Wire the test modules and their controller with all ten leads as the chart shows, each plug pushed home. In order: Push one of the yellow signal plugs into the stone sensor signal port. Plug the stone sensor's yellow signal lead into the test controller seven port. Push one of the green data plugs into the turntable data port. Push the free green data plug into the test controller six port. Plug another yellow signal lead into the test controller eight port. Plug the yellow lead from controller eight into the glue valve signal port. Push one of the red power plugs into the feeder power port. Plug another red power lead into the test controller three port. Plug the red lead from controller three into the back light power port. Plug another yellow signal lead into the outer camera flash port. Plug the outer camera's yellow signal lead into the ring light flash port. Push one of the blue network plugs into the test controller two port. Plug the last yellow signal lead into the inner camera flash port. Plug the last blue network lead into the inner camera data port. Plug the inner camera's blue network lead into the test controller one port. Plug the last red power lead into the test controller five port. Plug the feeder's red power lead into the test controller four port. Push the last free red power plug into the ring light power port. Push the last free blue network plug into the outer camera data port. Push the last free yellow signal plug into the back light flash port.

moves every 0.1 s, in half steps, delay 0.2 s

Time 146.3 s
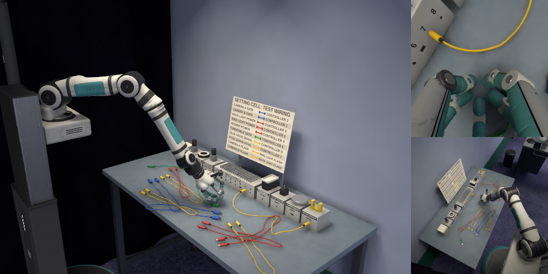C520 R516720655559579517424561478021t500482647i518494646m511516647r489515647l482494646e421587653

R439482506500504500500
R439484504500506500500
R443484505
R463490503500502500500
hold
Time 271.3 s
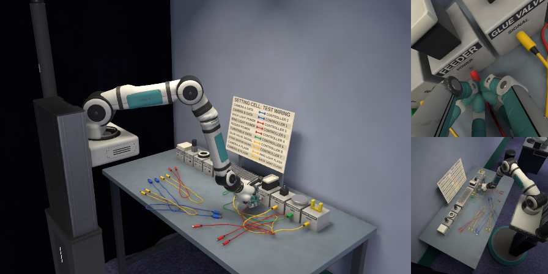C520 R559722645558567546447574458005t500491646i511496646m508508645r492508646l489496646e485585613

hold
hold
R502498501511500488500
R502500499520500475500
R501500498524500470500
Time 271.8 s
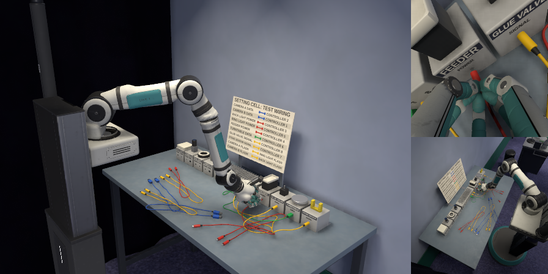C520 R559722645559567546448575459005t500491646i511497646m508509646r492509646l489497646e485585613

R504498499522500470500
R507498504515500479500l507502496
R509496508507500489500t500505497i491502495m494494496r506494496l508502495
R512494511i490503494m494493495r507493495l509503495
R514494511t500506496i489503493m493492494r508492494l510503494
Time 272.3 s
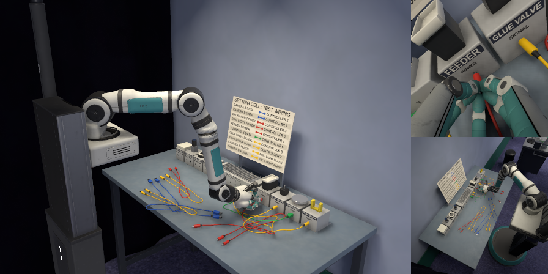C520 R559722645570545555464589472006t500491646i511497646m508509646r492509646l489497646e487596609

R514494511t500507496i488504493m491491493r509490493l511503493
R516492512i487504492m491490492r509489492l512503492
R519492513t500507496l512503493
R521490515t500505497i491502494m492492494r507492494l509502495
R521490515t500502498i494501496m494495496r505494496l506501497
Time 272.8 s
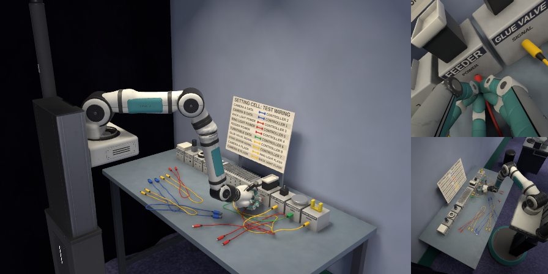C520 R560722646570546555464589472006t500492645i510497646m509509646r492509646l490497645e487597610

R514492511t500502499m494495497
R508494506i493502497
R502498501
R498500499
R495500497
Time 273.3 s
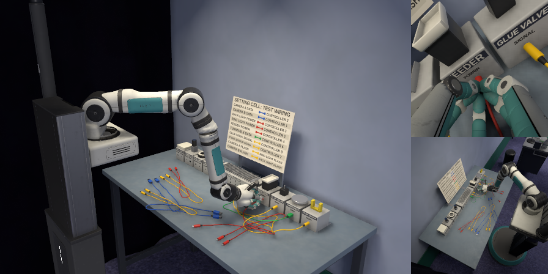C520 R561722646570545555464589472007t500491645i511497646m509510646r492510646l489497646e487596611

R495498497t500504498i492502495m494494496r506494496l507502496
Rt500505497i491503494m493493495r507493495l508503495
Rt500506497i490503494m492492494r508492494l510503495
Rt500507496i489504493m492491493r508491493l511503494
R498498499m491491493l511503493
R500498500t500502497i494502495m494496495r505495495l506502495
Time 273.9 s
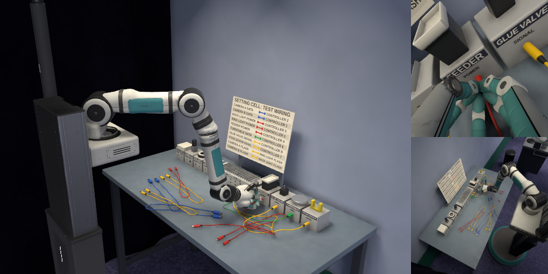C520 R561722646571544555465590473005t500492645i510497646m509509646r492509646l490497646e487597610

R502498501t500493500i504499499m500504499r500503499l496499499
R503498503t500487502i510496501m504509501r496509501l490496501
Rt500488502i510497501m505510501r495509501l490497501
R501498502m505509501r495509501
Ri504499501r498504501l496499501
Rm501501501
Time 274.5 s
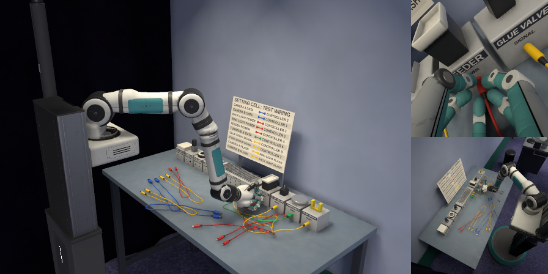C520 R561722646571544555465590473025t500479647i519494646m512516646r488516646l481494646e487597610

R500496500
Rm499499500
hold
R498492501
R498486501
R493476498
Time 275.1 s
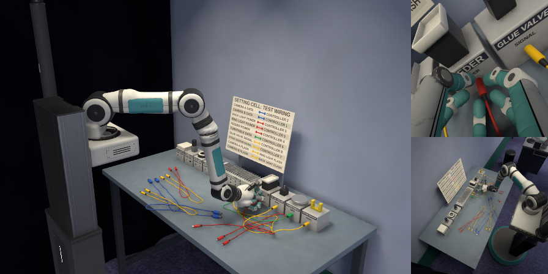C520 R562722647571544555465590473029t500478647i521493647m513519647r486519647l479493647e487597610

R487466491t500502500i498501500m499499500r501498500l502500500
R478452482m499498500
R470448476t500504499i494502498m497496498r504495498l505502498
R476464482t500501500i498500500m500499500r501498500l501501500
Ri499500500r501499500
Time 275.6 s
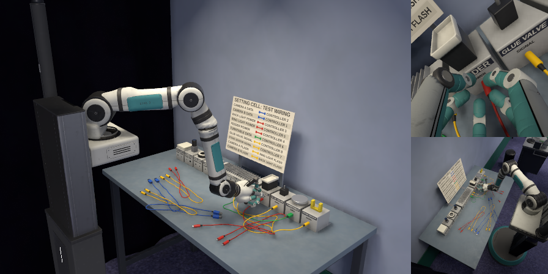C520 R559715645571544555465590473027t500479647i520494647m513518647r487518647l480493647e486589609

Rt500503499i496501498m497496498r503496498l504501498
Rt500501500i500500501m500500501r500499500l501500500
Ri499500500m499500500r501499500l501500500
Rt500503498i495502497m497496498r503496497l505502498 B500505500
Rt500500501i501500500m500500501r499501500l500500501 B499513500
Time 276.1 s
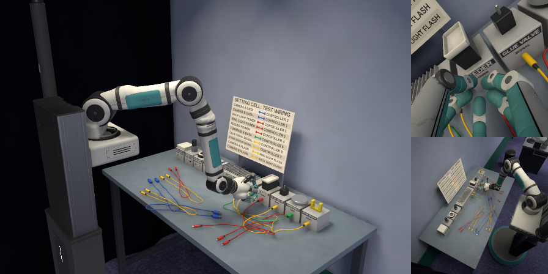C520 R557711643571544555465590473019t500482646i516495646m511514645r490513646l483495645e486585608

Rt500499501r499502501 B499522500
Rr498503502 B498531500
B498539499
B497547499
B497553499
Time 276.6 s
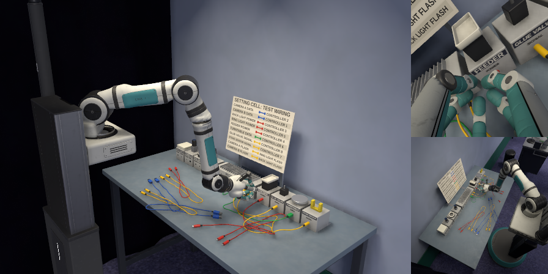C520 R551711649571544555465590473020t500482647i517495646m511515647r490514646l483495646e480584614

B497559500
B497563500
B496567499
B496569499
B496570499
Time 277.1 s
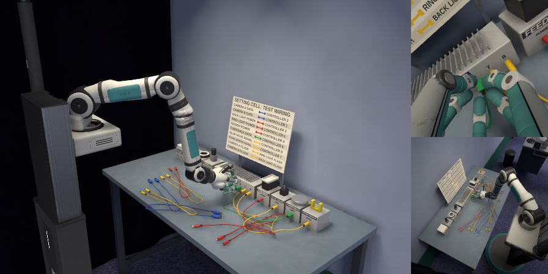C520 R532711670571544555465590473020t500482647i517494646m511515647r489515646l483495647e460584635

B496569500
B496567500
B496564499
B497561499
B497556500
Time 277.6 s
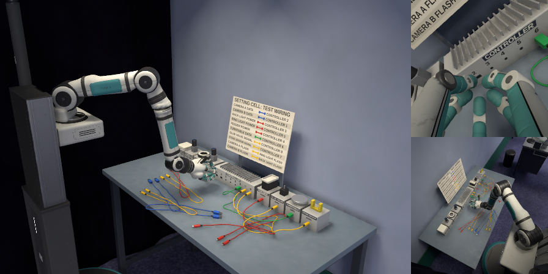C520 R507710697571544555465590473020t500482647i517494646m511515647r489515646l483495647e435585662

B497549500
R499498498 B497541499
B498534499
B499525500
B499516500
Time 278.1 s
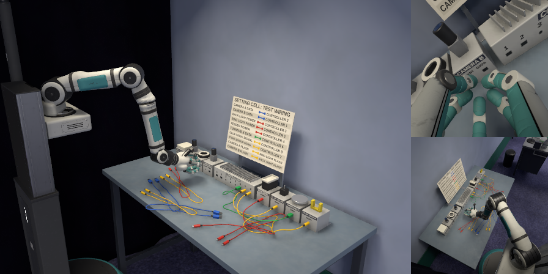C520 R487710718571544555465590473020t500482647i517494646m511515647r489515646l483495647e416585683

B500507500
hold
hold
hold
hold
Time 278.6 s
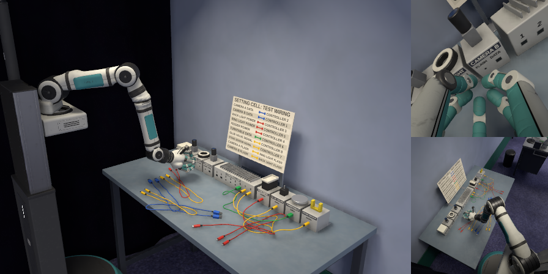C520 R483710723571544555465590473020t500482647i517494646m511515647r489515646l483495647e411585688

hold
R494492500497490503500
R487488500493476506500
R479486500490464509500
R470488503487454512500
